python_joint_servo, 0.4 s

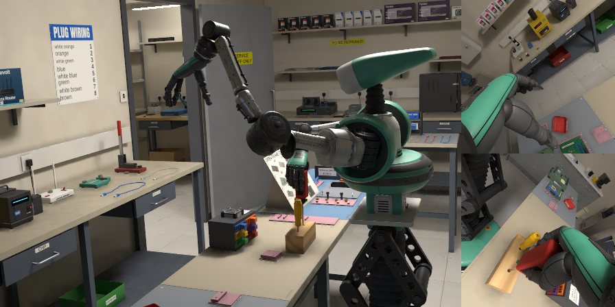R joints 60 89 -67 117 121 -69 -71, 332 -282 231, 0 -1 -100, -1 100 -1, 35, tips 17 22 124, 21 72 125, 4 72 126, -13 66 122, -28 67 109. L joints 105 48 -45 78 68 -113 19, 482 330 624, 0 0 -100, -100 1 0, 96, tips 15 12 123, 21 -106 124, 4 -106 125, -13 -107 122, -28 -104 102. Torso joints 406. Base. Camera -283 1816 763, 39 -90 -18, -92 -39 -6
right.servo_j([1.055, 1.554, -1.172, 2.045, 2.106, -1.199, -1.235])
right.gripper.move(0.035)
right.move_thumb(0.017, 0.022, 0.124)
right.move_index(0.021, 0.072, 0.125)
right.move_middle(0.004, 0.072, 0.126)
right.move_ring(-0.013, 0.066, 0.122)
right.move_little(-0.028, 0.067, 0.109)
left.servo_j([1.839, 0.834, -0.782, 1.356, 1.194, -1.975, 0.338])
left.gripper.move(0.096)
left.move_thumb(0.015, 0.012, 0.123)
left.move_index(0.021, -0.106, 0.124)
left.move_middle(0.004, -0.106, 0.125)
left.move_ring(-0.013, -0.107, 0.122)
left.move_little(-0.028, -0.104, 0.102)
torso.move(0.406)
base.move(0.000, 0.000, 0.000)

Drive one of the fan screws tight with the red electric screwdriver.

right.servo_j([1.306, 1.393, -1.149, 1.955, 2.064, -1.299, -0.866])
right.gripper.move(0.020)
right.move_thumb(0.020, 0.076, 0.094)
right.move_index(0.020, 0.038, 0.111)
right.move_middle(0.004, 0.052, 0.117)
right.move_ring(-0.012, 0.059, 0.120)
left.servo_j([1.834, 0.837, -0.781, 1.361, 1.196, -1.973, 0.339])
torso.move(0.407)
